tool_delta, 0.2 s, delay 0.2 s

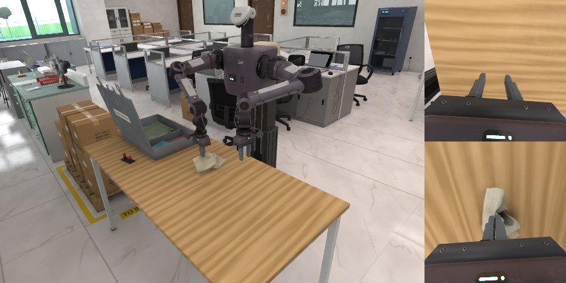R -99 774 1397, 0 100 0, -64 0 77, 2. L 125 673 1176, 0 100 0, -76 0 -64, 40. Base. Camera 1674, -2 44 90, 100 5 0

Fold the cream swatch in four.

R538500526500500500498 L500500500 B500500500
